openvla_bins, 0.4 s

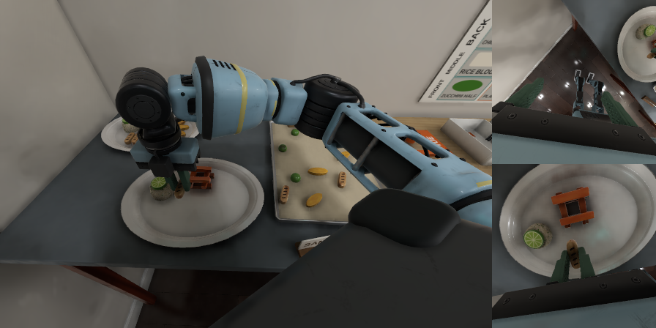R -150 48 429, 0 70 71, 100 4 -4, 19. L -352 79 82, 1 71 71, 85 -38 37, 110. Base. Head -32 45. Camera 423, 0 -70 -71

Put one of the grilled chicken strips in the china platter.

92 150 116 128 126 127 39 128 128 128 128 128 128 255 128 128 128 128 128
